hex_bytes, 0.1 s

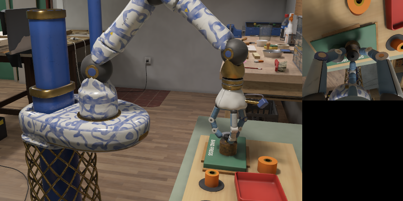R 233 409 926, 1 100 0, -86 0 -51, 39, tips 0 -28 147, 23 14 147, -23 14 147. Base. Camera 502, 0 31 95, 100 0 0

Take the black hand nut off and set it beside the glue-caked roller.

8008008007FF801ABEC498008218007E17EF8018227E4801800800800
